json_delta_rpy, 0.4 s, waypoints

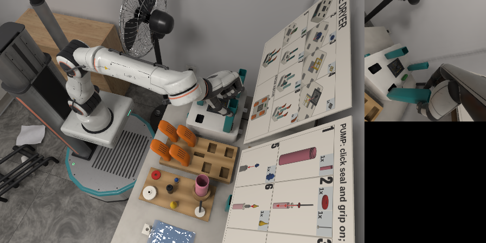R 722 34 241, 58 0 -81, 1 100 0, 20, tips 22 38 176, 21 94 178, 9 63 90, -15 60 80, -31 59 73. Base. Camera 731 -470 979, -19 46 -87, 95 30 -4

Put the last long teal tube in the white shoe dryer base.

{"arm": {"position": {"x": 3.7, "y": 28.0, "z": -13.0}, "rotation": {"roll": 0.3, "pitch": -0.1, "yaw": 0.2}, "grip": 0.04, "thumb": {"thumb_x": 1.8, "thumb_y": 23.6, "thumb_z": -6.8}, "index": {"index_x": 3.8, "index_y": -24.5, "index_z": -7.7}, "middle": {"middle_x": 0.0, "middle_y": 0.2, "middle_z": -0.3}, "ring": {"ring_x": -0.3, "ring_y": 0.6, "ring_z": -0.6}, "little": {"little_x": 0.6, "little_y": -0.1, "little_z": -0.1}}, "base": {"forward": 0.2, "left": 0.0, "turn_left": 0.0}}
